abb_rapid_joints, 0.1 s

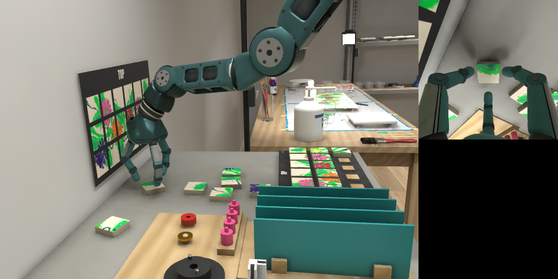R joints 19 30 54 22 -49 145, 584 -141 42, 0 0 -100, -99 -12 0, 61, tips 0 -39 153, 33 19 152, -34 20 153. Torso joints 838. Base. Camera 266 660 366, 19 -94 -27, -98 -19 -5
MoveAbsJ [18.9,30.2,53.9,21.6,-49.0,145.2], vmax, fine, tool0;
g_MoveTo 60.9;
Set_thumb [0.0,-38.6,152.8];
Set_index [33.3,19.2,152.1];
Set_middle [-33.9,19.6,152.6];
Set_torso [837.9];
Set_base [0.0,0.0,0.0];

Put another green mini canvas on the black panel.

MoveAbsJ [19.0,30.4,53.0,21.9,-48.4,144.7], vmax, fine, tool0;
g_MoveTo 61.5;
Set_thumb [0.0,-39.6,152.9];
Set_index [34.1,19.9,152.6];
Set_middle [-33.8,19.5,152.6];
Set_base [-0.1,0.0,0.0];
